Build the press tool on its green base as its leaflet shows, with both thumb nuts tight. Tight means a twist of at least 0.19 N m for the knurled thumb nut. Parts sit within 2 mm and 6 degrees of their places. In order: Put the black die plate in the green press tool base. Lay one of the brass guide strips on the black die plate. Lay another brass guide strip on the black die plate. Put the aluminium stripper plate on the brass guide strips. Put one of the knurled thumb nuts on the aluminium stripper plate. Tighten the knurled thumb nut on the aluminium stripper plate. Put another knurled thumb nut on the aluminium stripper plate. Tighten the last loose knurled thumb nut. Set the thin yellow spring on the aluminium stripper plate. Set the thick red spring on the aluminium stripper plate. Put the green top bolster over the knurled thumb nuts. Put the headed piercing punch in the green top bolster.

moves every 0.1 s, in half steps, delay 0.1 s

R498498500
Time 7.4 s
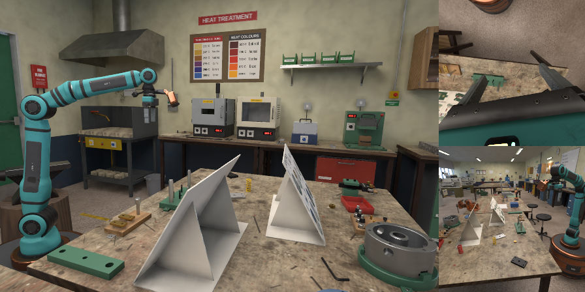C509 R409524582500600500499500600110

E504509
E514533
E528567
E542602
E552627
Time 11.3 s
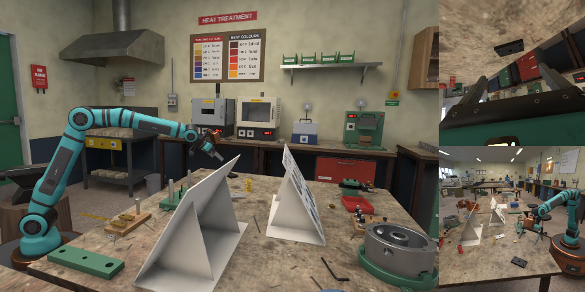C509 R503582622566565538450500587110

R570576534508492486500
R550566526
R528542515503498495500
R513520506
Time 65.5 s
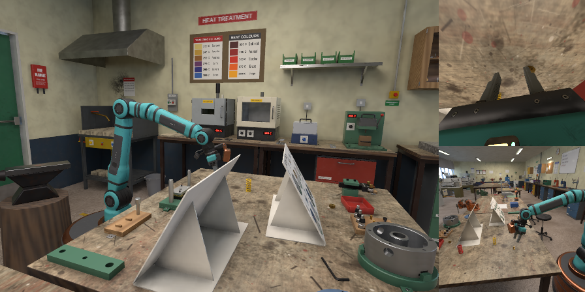C509 R502597586538592498505500600049

R508482534496520458500
R507484532495518458500
R506484532493518458500
R506486529492520459500
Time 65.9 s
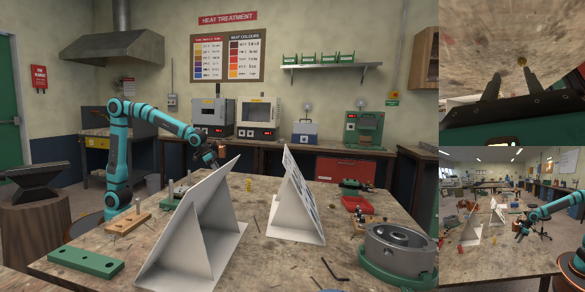C509 R503595591556582491515500599049

R507486529491520461500
R509492525491518463500
R511498522492516467500
R515510517493512475500
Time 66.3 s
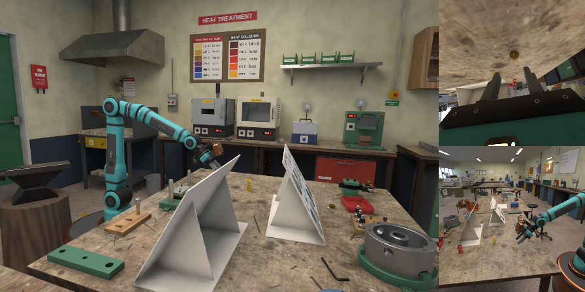C509 R505594596573565479528501596049

R516518512495508481500
R510518505
R505512503
hold
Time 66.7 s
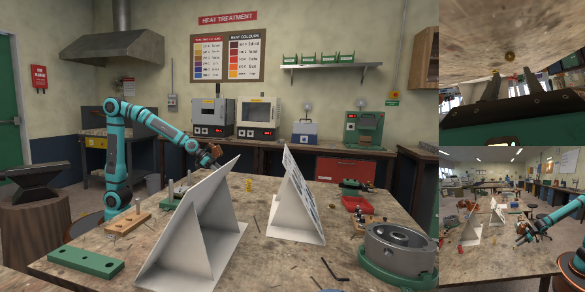C509 R507597597577559475531500595049

hold
hold
R502502499500502500500
R504508499500504500500
R508518498500506500500
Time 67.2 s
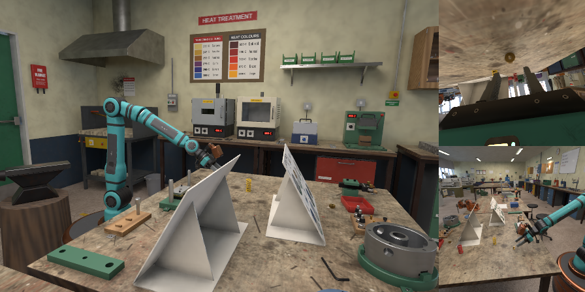C509 R507597597577559474531500595049

R509524497500508500500
R515532495
R520536495500506500500
R517536494
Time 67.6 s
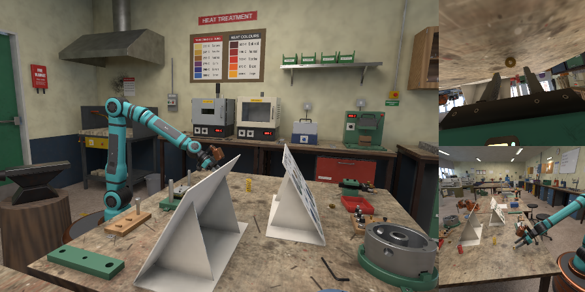C509 R510602597576559472535500594049

R513530495
R507518497
R504510499
hold
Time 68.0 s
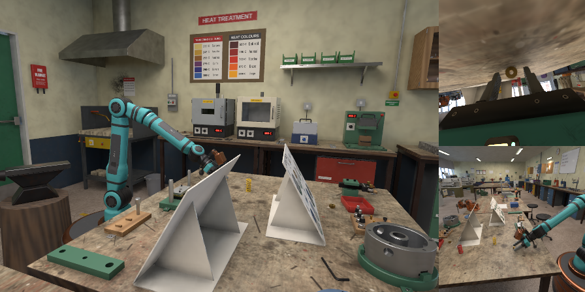C509 R512607596575559471536500593049

hold
hold
R498498501500500500460
R500498500500500500460
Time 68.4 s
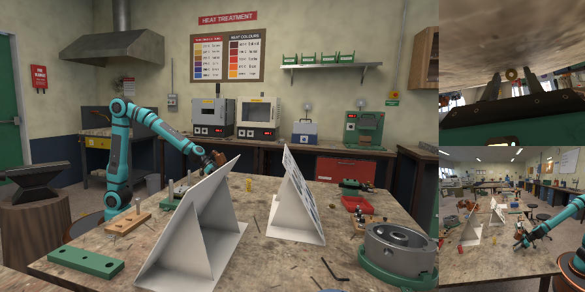C509 R512607596575559471536500593047

R500498500500500500463
hold
hold
hold
R497486499
